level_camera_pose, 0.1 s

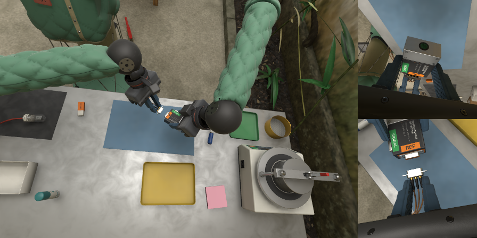R -3 564 252, 41 87 -26, -53 -1 -85, 17. L 75 552 205, -43 87 26, -53 0 -85, 50. Camera 693, 13 93 34, 99 -14 0
R499641313541587474447499415017 L519638301457587526447500415050

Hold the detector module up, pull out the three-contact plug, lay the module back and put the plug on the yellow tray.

R498641314541587474447499415000 L519638301457587526447500415040
